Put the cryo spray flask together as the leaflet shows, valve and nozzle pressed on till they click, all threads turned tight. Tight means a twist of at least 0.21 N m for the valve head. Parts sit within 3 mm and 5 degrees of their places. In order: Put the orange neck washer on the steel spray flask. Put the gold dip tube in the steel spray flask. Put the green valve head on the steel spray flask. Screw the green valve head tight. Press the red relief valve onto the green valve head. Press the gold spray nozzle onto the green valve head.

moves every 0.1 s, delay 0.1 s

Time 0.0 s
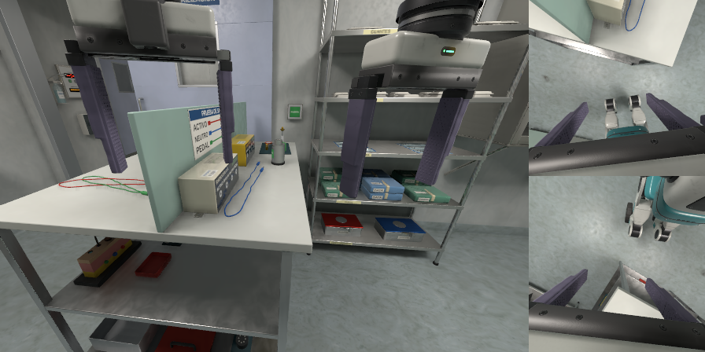C522 R544529311500600500404500471128e599484264 L469522311500600500596500529128e445481245

hold
R500498500 L500498500
R500493500e500494500 L500494500e500494500
R500487500e500486500 L500488500e499486500
R500482500e500481500 L500482500e500481500
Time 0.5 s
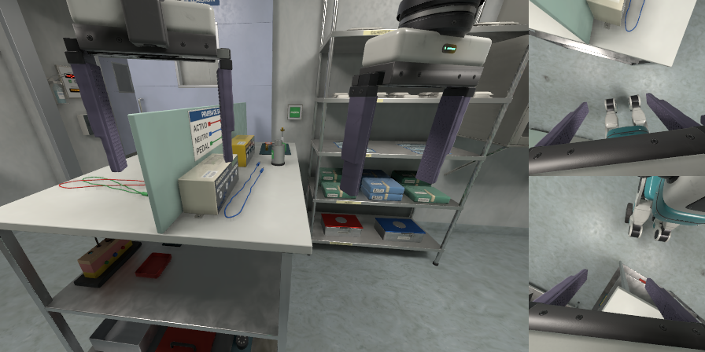C523 R544529311500600500404500471128e599485264 L469521311500600500596500529128e445482246

R500478500e499479500 L500477500e501481501
R500475500e498478500 L500474500e502481502
R500477500e499479500 L500477500e501480501
R500479500e500479500 L500479500e500480500
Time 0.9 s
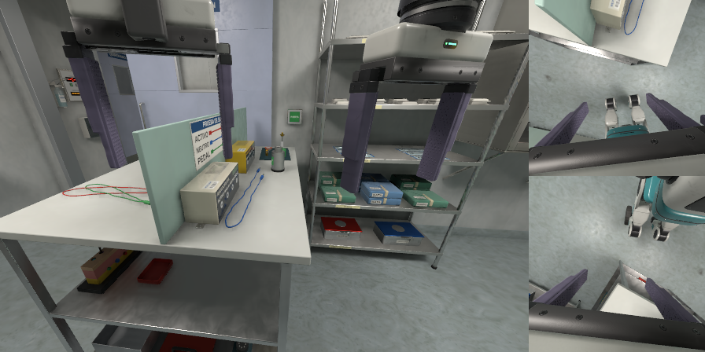C522 R544528311500600500404500471128e598485264 L469520312500600500596500529128e446483246

R500480500e500480500 L500480500e500480500
R500481500e500480500 L500481500e500480500
R500481500e500481500 L500481500e500480500
R500481500e500481500 L500481500e500480500
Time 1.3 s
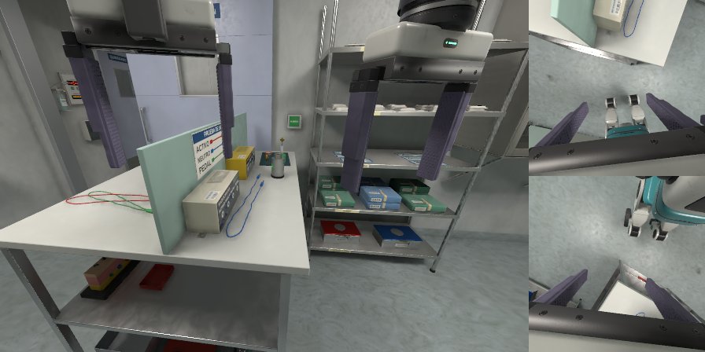C522 R544528311500600500404500471128e598484264 L469520311500600500596500529128e446482246

R500481500e500481500 L500481500e500480500
R500481500e500481500 L500481500e500480500
R500481500e500481500 L500481500e500480500
R500481500e500481500 L500481500e500480500
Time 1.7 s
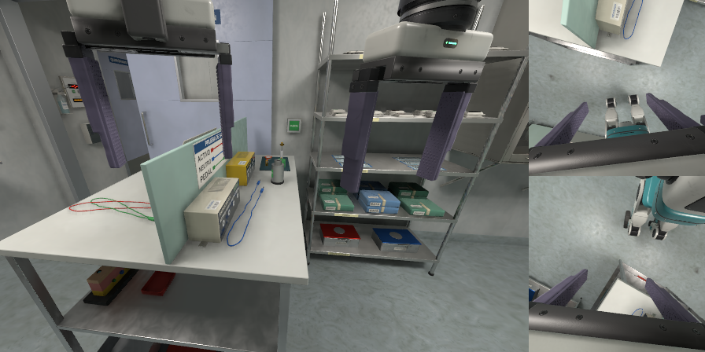C522 R544528311500600500404500471128e598484264 L469520311500600500596500529128e446481246

R500481500e500481500 L500481500e500480500
R500482500e501481500 L500482500e499480500
R500485500e502482500 L500485500e498479498
R500491500e502486500 L500491500e498483498
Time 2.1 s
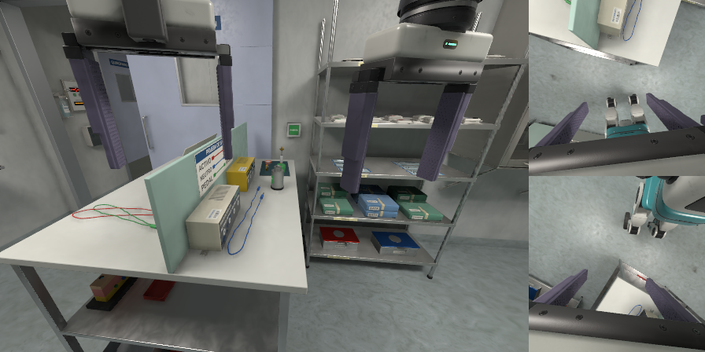C522 R544528311500600500404500471128e598484264 L469520311500600500596500529128e446481246

Re501494500
L500499501
hold
hold
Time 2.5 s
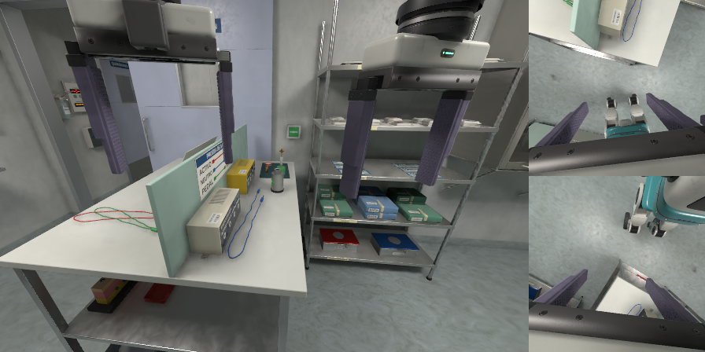C522 R544530311500600500404500471128e599484264 L469522312500600500596500529128e445481245

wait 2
R501499500
R504498500501502500500
R508498501501503501500
R512498501501504502500
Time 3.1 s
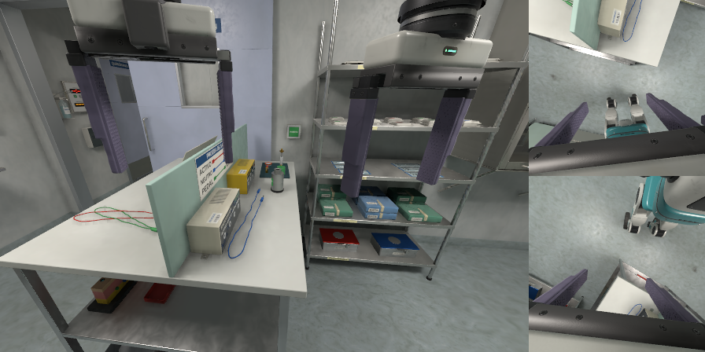C523 R545529311500600501404500472128e599484264 L469522312500600500596500529128e445481246

R516497502502505502500e511504490
R519497502503507502500e513504487
R522497501503508503500e515507486
R524498501502508504500e517510485
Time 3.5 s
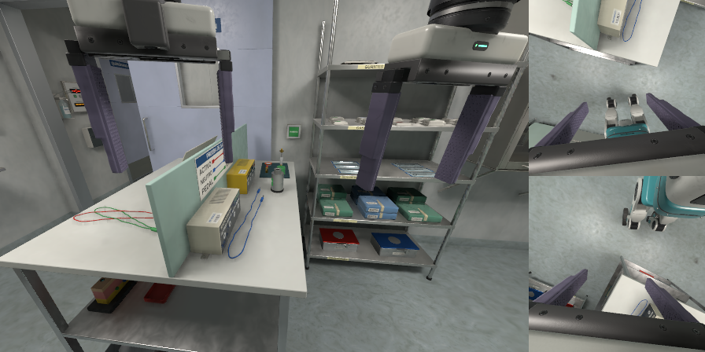C523 R551528312497600504402498480128e604486260 L469522312500600500596500529128e445481246

R527499500502509505500e519512485
R528501500503510505500e521514484
R528503499503510505500e521517485
R528505498502509506500e521520485
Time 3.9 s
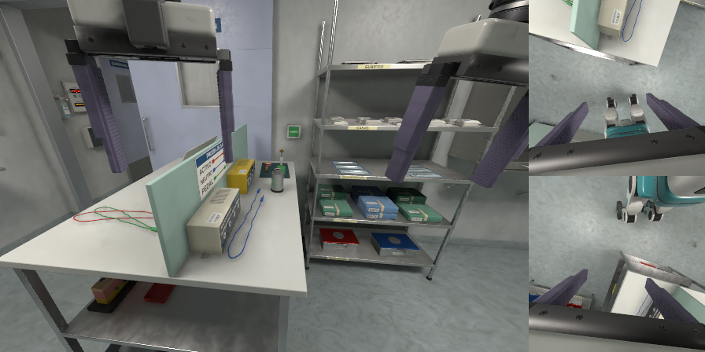C523 R561527312491599508401491492128e613492253 L469521312500600500596500529128e445481246

R528508499501509507500e521523486
R526511499501509508500e521526488
R522513499500508508500e520528490
R518516499500507508500e519531494
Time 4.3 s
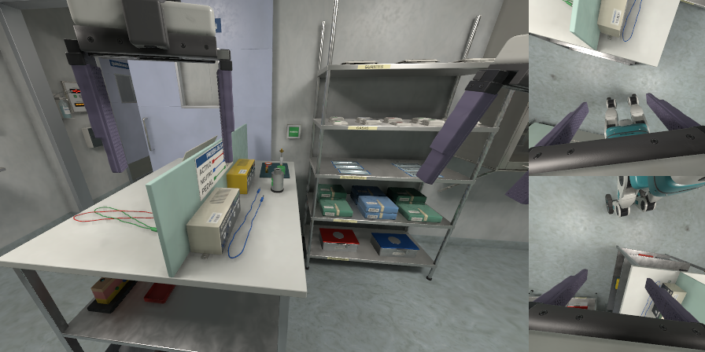C522 R574530311481597513402480506128e623503247 L469521312500600500596500529128e445481246

R514519500500505508500e517533497
R508520501499504508500 L500500500
R502521503498503508500
R497521505499501508500e510535510
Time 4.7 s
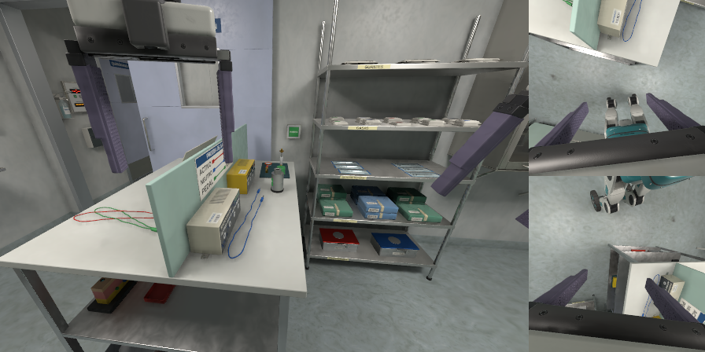C522 R581538311469594515407467515128e631518245 L469522312500600500596500529128e445481246

R491520506499499507500e507535515
R485519506499497506500e503531520
R479517507499496505500e500528523
R474513507500495503500e497523528
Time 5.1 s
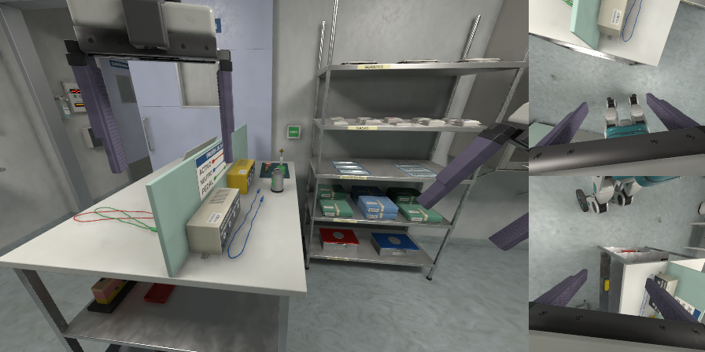C522 R577549314457589513412455515128e634533252 L469522312500600500596500529128e445481246

R472511507501493502500e495519530
R469508507502492501500e491515530
R467505506502493499500e489510532 Le501499500
R466502504503492497500e486504531
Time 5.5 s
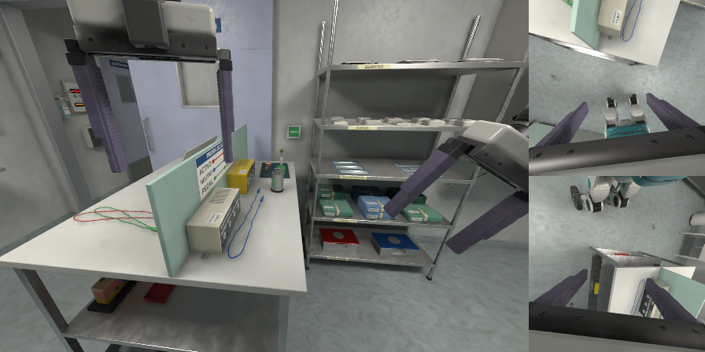C522 R567553317453588510413452508128e632542264 L469521312500600500596500529128e445481246

R466499503505492496500e485498530 Le500499499
R467498502505492495500e484494527
R470496501506493494500e483489526
R472495500507494493500e484485522
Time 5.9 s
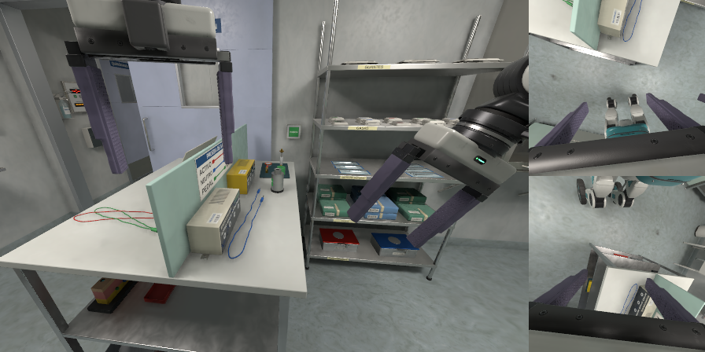C522 R550554318457590509410458492128e625542278 L469522312500600500596500529128e445481245

R475494499507494493500e484482519
R478494499507494493500e484480516
R481495499507495493500e484479513
R483494499508497492500e485479511
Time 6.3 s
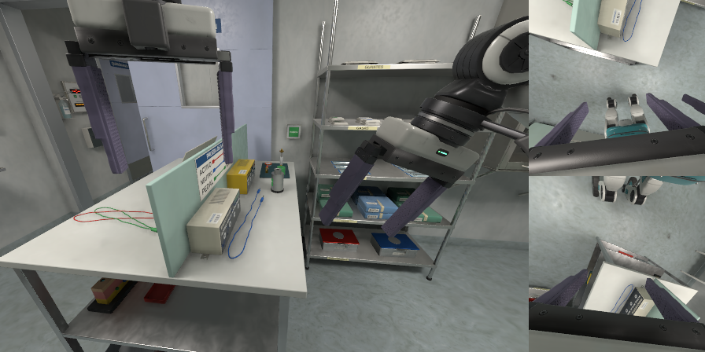C522 R540552318466593515407469481128e617534287 L469522312500600500596500529128e446481245

R486494499508497492500e486480509
R489494499507498493500e488480505
R491495500507498494500e489481503
R492495500507499494500e490482502
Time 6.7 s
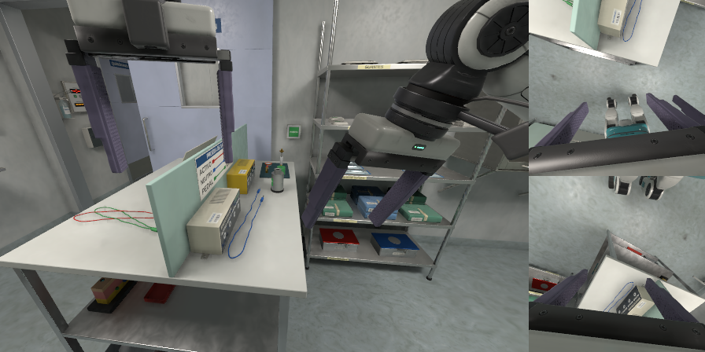C522 R532549318478594525405485473128e611524291 L469521312500600500596500529128e446481245

R494496500506499494500e491484501
R496496500505499495500e493487500
R497497500504500496500e496489499
R498498500503500497500
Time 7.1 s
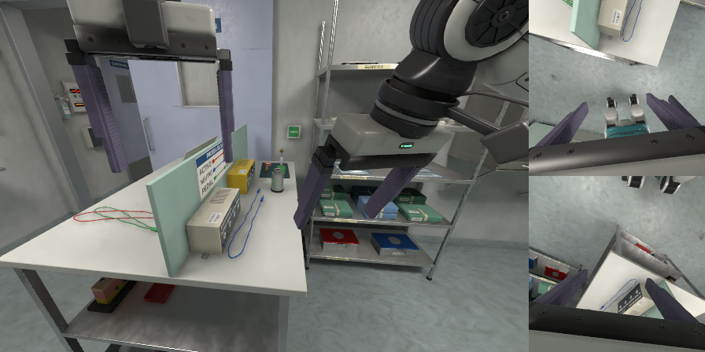C522 R529547318486593534405496471128e607517292 L469521312500600500596500529128e446481246

R499498500
R500499500501500499500
hold
hold
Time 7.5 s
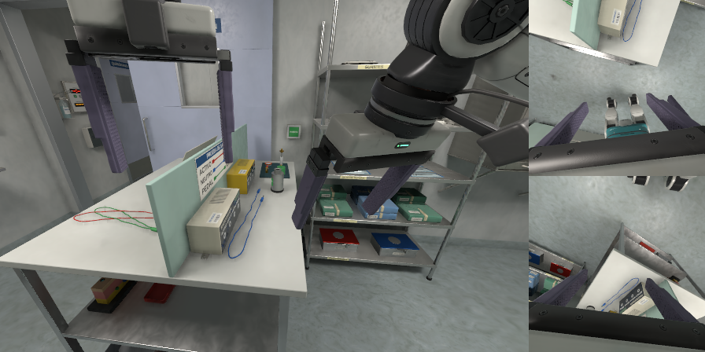C522 R529546318489592537404500471128e605515292 L469522312500600500596500529128e446481245

hold
B500500497
B500500490
B500500480
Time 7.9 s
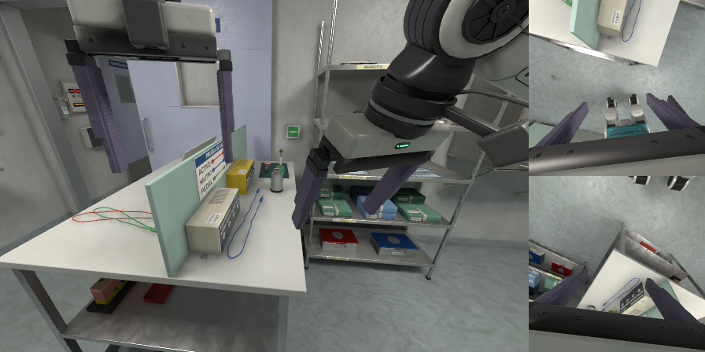C522 R529546318489592537404500471128e605515292 L469522312500600500596500529128e446481245

L501500500 B500500469
B500500459
R501500500 B500500451
L501500500 B500500444
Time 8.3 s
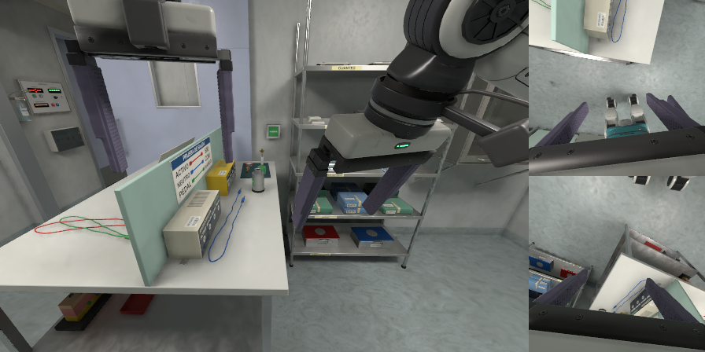C523 R529546318489592537404500471128e603515294 L469522312500600500596500529128e445481244

B500500437
B500500432
R501500500 B500500428
B500500425
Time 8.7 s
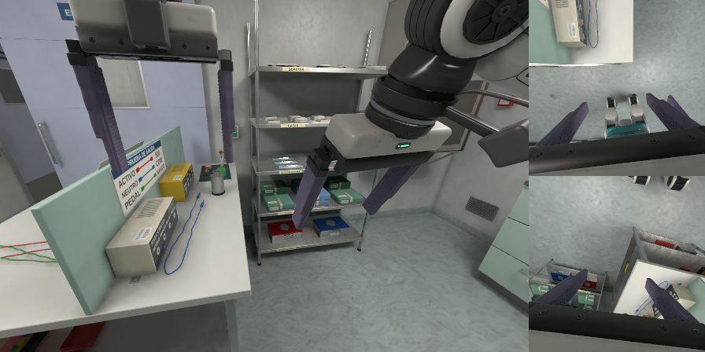C523 R529546318489592537404500471128e603515295 L469522312500600500596500529128e445481244

L501500500 B500500423
B500500423
B500500424
B500500426
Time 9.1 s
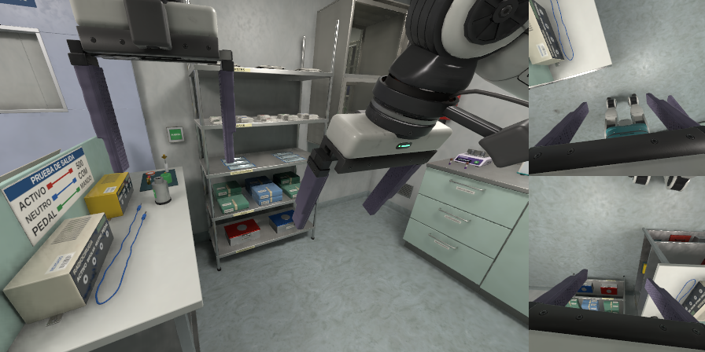C523 R529546318489592537404500471128e605515292 L469522312500600500596500529128e446481246

B500500430
B500500436
L499500500 B500500443
R499500500 B500500450
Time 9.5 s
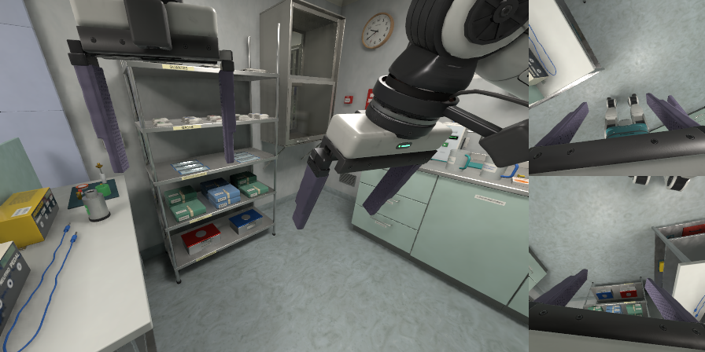C523 R529546318489592537404500471128e605515292 L469522312500600500596500529128e446481246

B500500458
B500500467
L499500500 B500500477
R499500500 B500500487
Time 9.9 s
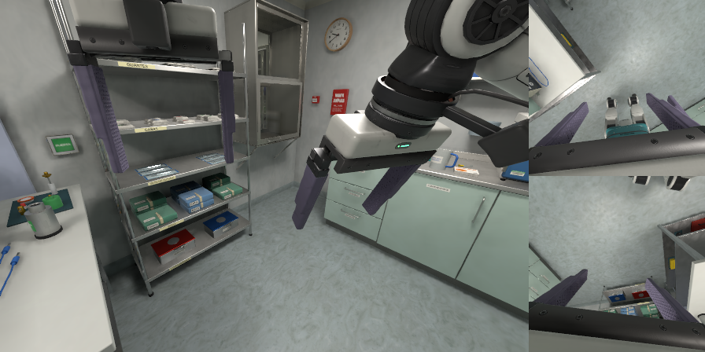C522 R529546318489592537404500471128e605515292 L469522312500600500596500529128e446481246

R498500500 B501500495
L499500500 B507500495
L499500500 B516500489
B525500481
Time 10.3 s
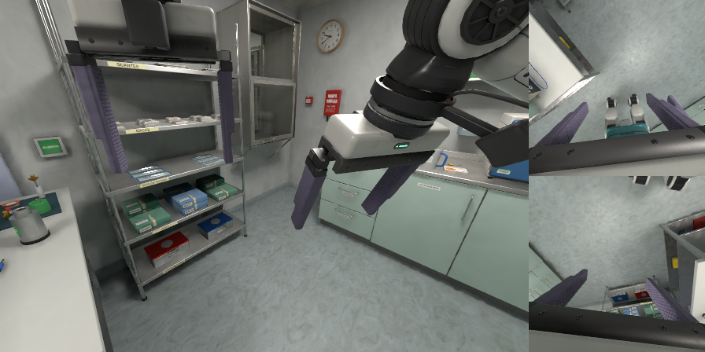C522 R529546318489592538404500471128e605515292 L469521312500600500596500529128e446481245

B534499474
R501501501 B541499468
B548498463
L501501501 B554498459
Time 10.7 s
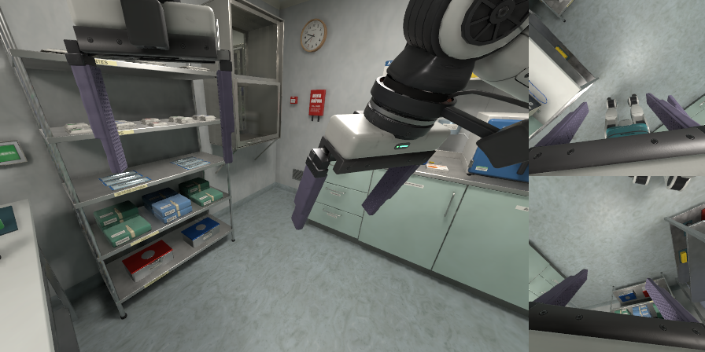C522 R529546318489592537404500471128e605515291 L469521312500600500596500529128e446481242

B559498455
R500500501 B563497452
B566497450
L501500501 B567497449
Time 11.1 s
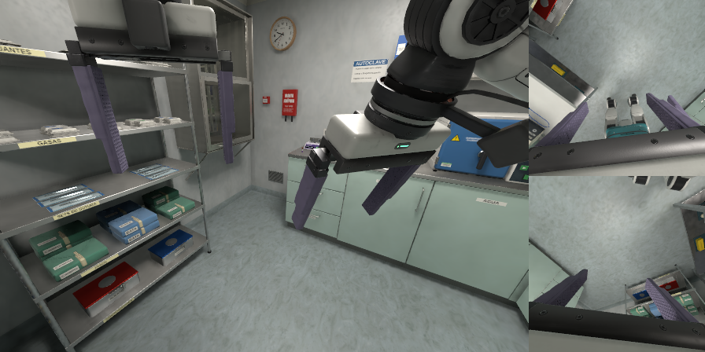C522 R529546318489592537404500471128e605515291 L469522312500600500596500529128e446481241

B567497449
B566496449
R501500500 B563497451
B559497454
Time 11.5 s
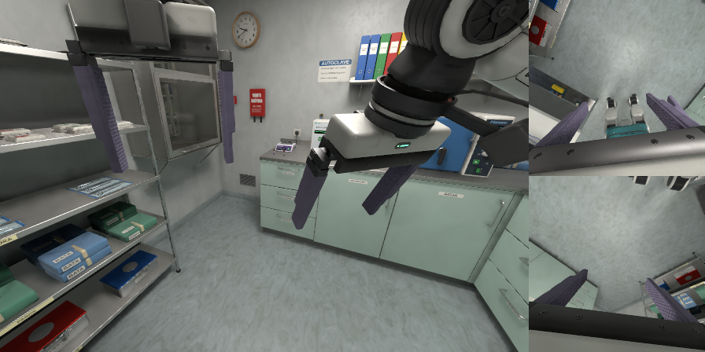C523 R529546318489592537404500471128e605515290 L469522312500600500596500529128e446481241

B555498458
B549498462
B542499468
B535499474
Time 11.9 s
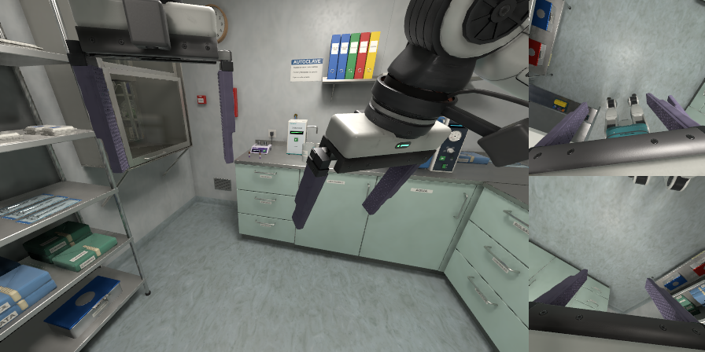C523 R529546318489592537404500471128e605515291 L469522312500600500596500529128e446481242

L500499498 B527499480
B518500486
R499500499 B508500493
R499499498 L499499498 B502500499
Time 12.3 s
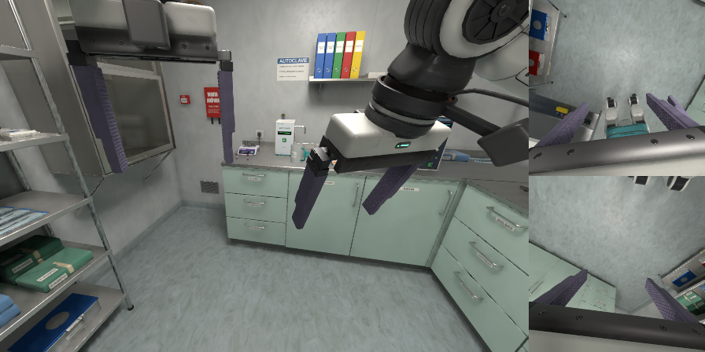C523 R529546318489592537404500471128e605515291 L469522311500600500596500529128e446481244

B501500505
B504500510
B506500515
B508500519
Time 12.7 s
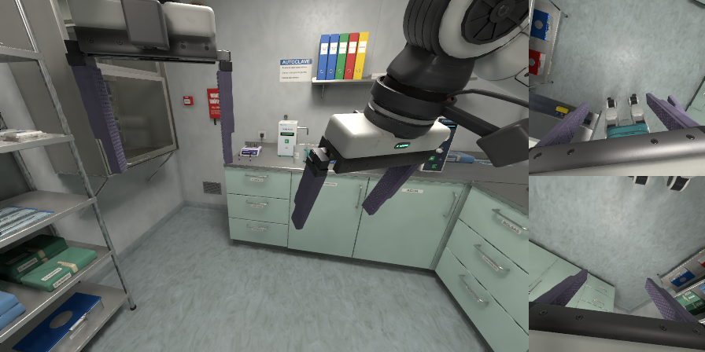C522 R529546318489592537404500471128e605515291 L469522312500600500596500529128e446481246

B510501523
R499500500 B512501528
B514500533
L499500500 B516500537
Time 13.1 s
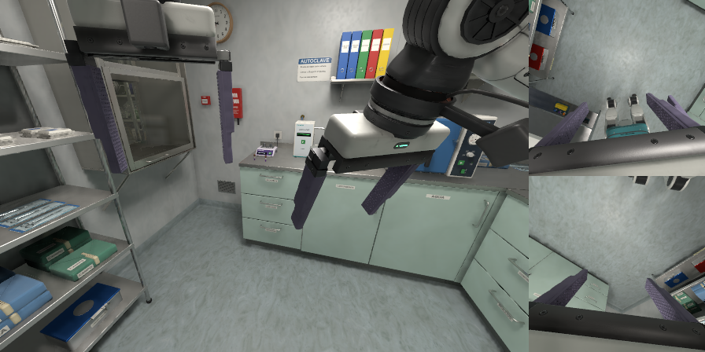C522 R529546318489592537404500471128e606515290 L469522312500600500596500529128e446481246

B517501541
B518501545
R499500500 B520501549
B522501553
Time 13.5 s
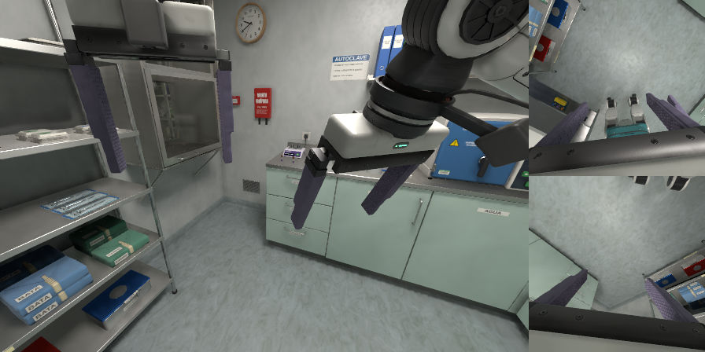C522 R529546318489592537404500471128e607515289 L469521311500600500596500529128e446481245

B523501556
B524501560
L499500500 B526502563
R499500500 L499500500 B527502566
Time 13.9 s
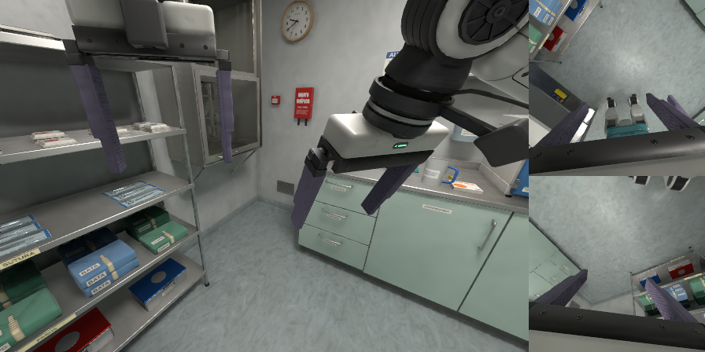C522 R529546318489592537404500471128e607515288 L469521311500600500596500529128e446481245

B528502569
B529502572
B530502574
B531502576
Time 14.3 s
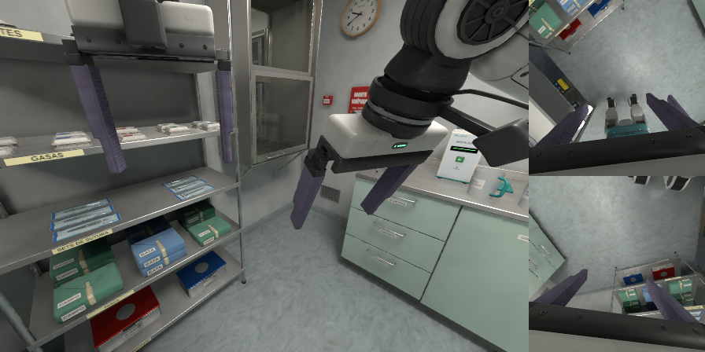C522 R528546318489592537404500471128e607515288 L469521311500600500596500529128e447481245

B532502578
B532502579
B533502581
B534503582
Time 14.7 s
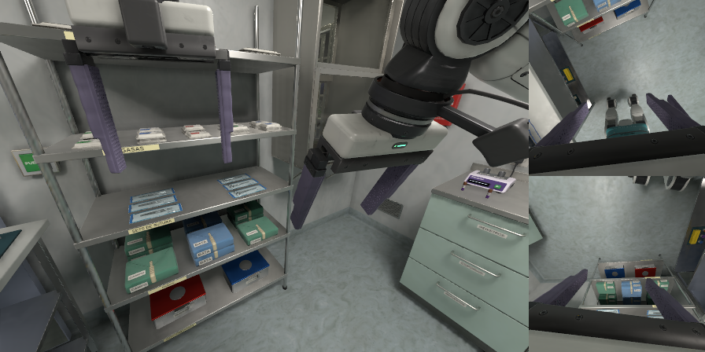C523 R528546318489592537404500471128e607515287 L469522311500600500596500529128e447481245

L499500500 B534503583
B534503584
B534503584
B534502584
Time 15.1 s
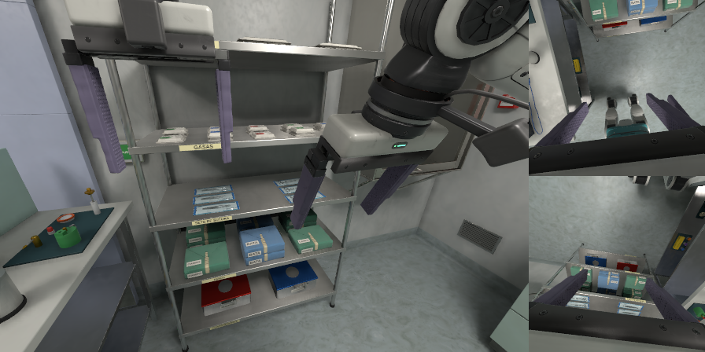C523 R528546318489592537404500471128e604515292 L468522311500600500596500529128e445481245

B534502584
B534503584
B534503583
B534503582
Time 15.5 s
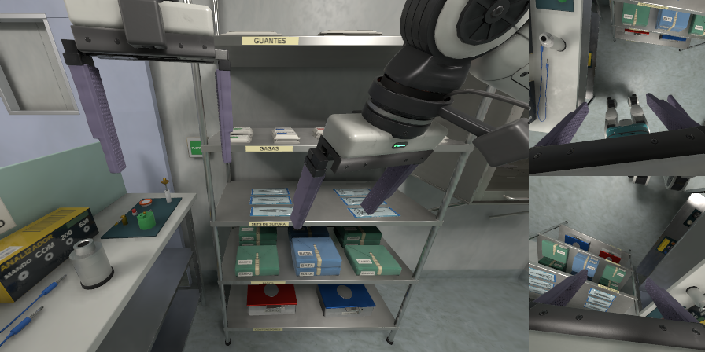C523 R528546318489592537404500471128e608515287 L468522311500600500596500529128e447481245

B533502581
B532502579
B531502577
B531502575
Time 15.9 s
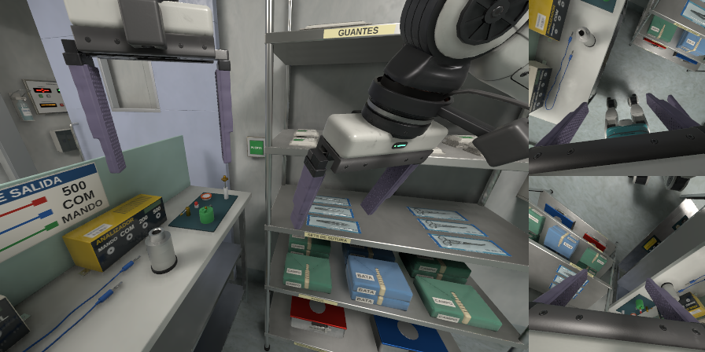C523 R528546318489592537404500471128e607515288 L468522311500600500596500529128e446481245

B530502574
B529502571
B528502568
B526502565
